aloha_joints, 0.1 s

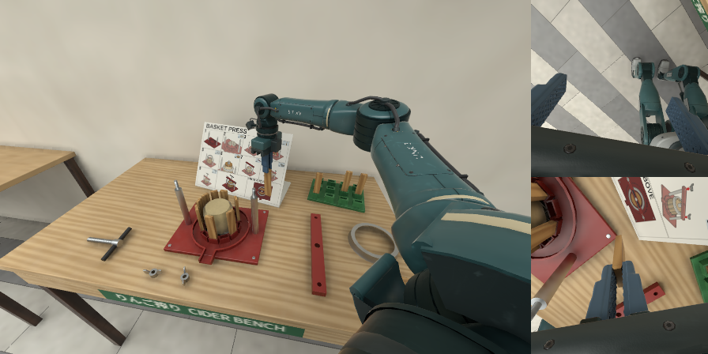R joints 103 46 -108 63 -78 87 -6, 567 -385 202, -1 0 -100, 35 -94 0, 9. L joints 129 67 -94 107 -64 115 37, 363 327 391, -1 -1 -100, -15 -99 1, 110. Torso joints 404. Base. Head -35 34. Camera 102 -51 551, 68 -48 -56, -58 -82 0
[2.244, 1.161, -1.648, 1.860, -1.123, 2.002, 0.642, 1.00, 1.796, 0.811, -1.884, 1.095, -1.366, 1.518, -0.101, 0.08, 0.404, 0.000, 0.000, 0.000, -0.613, 0.594]

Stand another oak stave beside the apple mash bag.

[2.243, 1.162, -1.648, 1.860, -1.124, 2.001, 0.641, 1.00, 1.787, 0.695, -1.878, 1.068, -1.345, 1.513, 0.022, 0.00, 0.405, 0.000, 0.000, 0.000, -0.613, 0.594]
